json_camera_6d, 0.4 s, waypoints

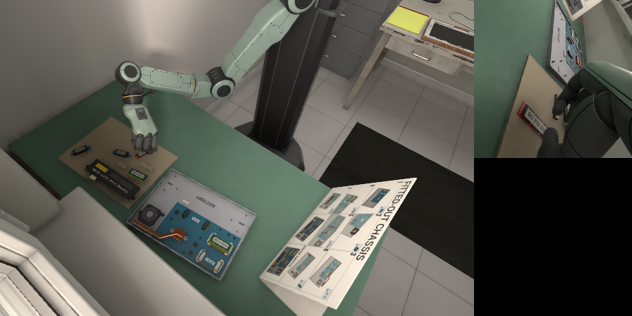R -344 -33 971, -33 77 55, 66 60 -44, 11, tips 22 35 129, 24 78 131, 8 52 89, -13 48 79. Base. Camera 836, 7 -56 -82
{"arm": {"position": [-0.344, -0.033, 0.971], "rotation": [0.670, -0.215, 0.710, 0.664, 0.602, -0.445], "gripper": 0.011, "thumb": [0.022, 0.035, 0.129], "index": [0.024, 0.078, 0.131], "middle": [0.008, 0.052, 0.089], "ring": [-0.013, 0.048, 0.079]}, "base": [0.000, 0.000, 0.000]}

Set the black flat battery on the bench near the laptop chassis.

{"arm": {"position": [-0.344, -0.035, 0.968], "rotation": [0.671, -0.215, 0.710, 0.664, 0.601, -0.445], "gripper": 0.012, "thumb": [0.022, 0.035, 0.129], "index": [0.024, 0.077, 0.131], "middle": [0.008, 0.052, 0.089], "ring": [-0.013, 0.048, 0.079]}, "base": [0.000, 0.000, 0.001]}
